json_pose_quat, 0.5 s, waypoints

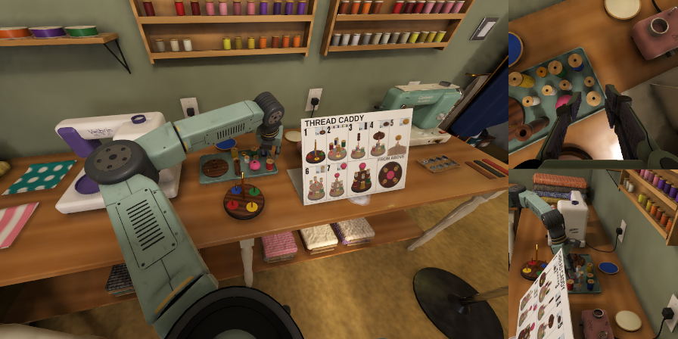R 771 -223 101, 37 -20 -91, -47 -88 1, 40. Base. Camera 236 -20 536, 71 -18 -68, -25 -97 0
{"arm": {"position": [0.771, -0.223, 0.101], "rotation": [0.055, 0.947, -0.236, 0.210], "gripper": 0.040}, "base": [0.000, 0.000, 0.000]}

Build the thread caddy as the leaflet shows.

{"arm": {"position": [0.770, -0.224, 0.045]}}
